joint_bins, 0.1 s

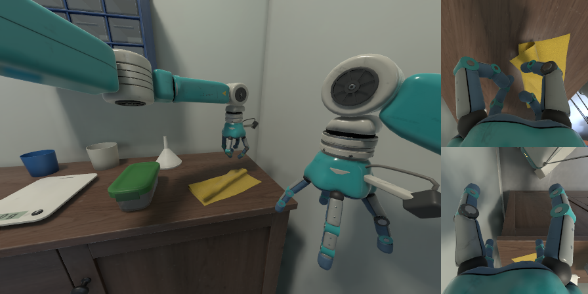R joints 58 4 -45 85 48 -113 -20, 419 12 867, 0 0 -100, 0 100 0, 126, tips 0 -73 123, 72 0 123, 0 72 123, -72 0 123. L joints 72 41 -62 56 -103 85 -51, 610 292 870, 6 2 -100, 19 -98 -1, 20, tips 0 23 120, 19 0 91, 0 -10 123, -19 0 91. Torso joints 431. Camera 155 51 1068, 80 52 -31, 55 -84 0

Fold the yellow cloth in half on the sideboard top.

128 128 128 128 128 128 128 255 128 128 128 128 128 128 128 128 128 128 128 128 124 127 128 125 129 122 114 40 128 128 128 128 128 128 128 128 128 128 128 128 128
